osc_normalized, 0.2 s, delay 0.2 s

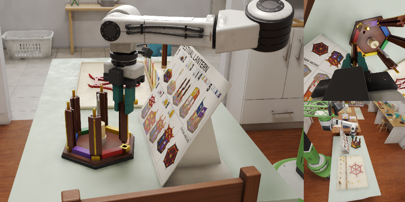R 694 191 152, 0 0 -100, 79 -62 0, 22. Base. Camera 767 1096 557, -15 -91 -39, -99 15 2

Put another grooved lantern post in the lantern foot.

[0.000, 0.000, 0.000, 0.000, 0.000, 0.000, 0.99, 0.000, 0.000, 0.000]
